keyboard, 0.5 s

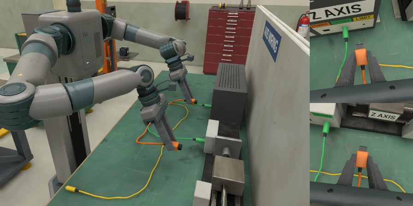R 58 490 646, 40 91 -13, -30 0 -95, 27. L 172 497 1006, 42 90 -13, -30 0 -95, 27. Base. Camera 590, 0 46 89, 100 0 0

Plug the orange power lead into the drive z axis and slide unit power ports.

R> d43 f15 w105 x27 L> d37 f14 w65 x27
